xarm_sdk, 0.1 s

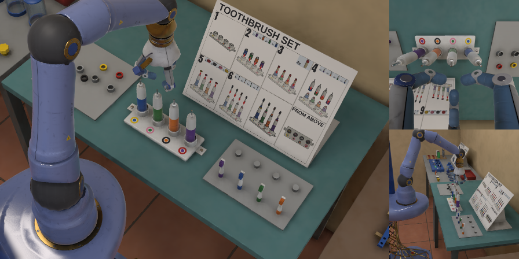R 473 36 1021, -1 0 -100, 50 86 -1, 27, tips 0 -23 131, 18 10 131, -18 10 131. Base. Camera -285 -560 2186, 48 31 -82, 58 -81 4
arm.set_servo_cartesian([472.9, 36.4, 1020.7, -179.6, -0.3, 149.7])
arm.set_gripper_position(162)
arm.move_thumb(0.0, -23.4, 131.4)
arm.move_index(18.2, 10.4, 130.8)
arm.move_middle(-17.6, 10.0, 131.0)
base.move(0.0, 0.0, 0.0)

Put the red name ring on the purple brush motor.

arm.set_servo_cartesian([484.2, 87.8, 1013.5, -180.0, -0.3, 149.8])
arm.set_gripper_position(198)
arm.move_thumb(0.0, -25.0, 132.7)
arm.move_index(21.0, 12.5, 132.2)
arm.move_middle(-21.0, 12.1, 132.4)
base.move(0.0, 0.1, 0.0)
